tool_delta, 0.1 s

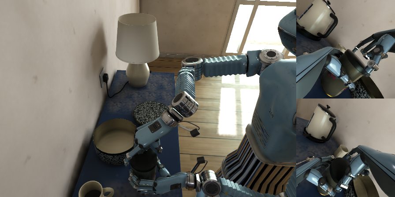R -3 628 423, 1 100 0, -90 1 -43, 71, tips 16 25 127, 16 155 127, 7 68 80, -9 63 68, -21 60 61. L 2 692 422, -56 10 82, 83 1 56, 97, tips 16 -33 129, 25 -146 128, 7 -146 127, -11 -146 122, -28 -143 107. Camera 776, 1 64 77, 100 -2 0

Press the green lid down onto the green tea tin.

R499498489500500500501t500497499i500500500m500500500r500500503l501500501 L500500500500500500485t500496501i500505501m500503500r500502501l500500500
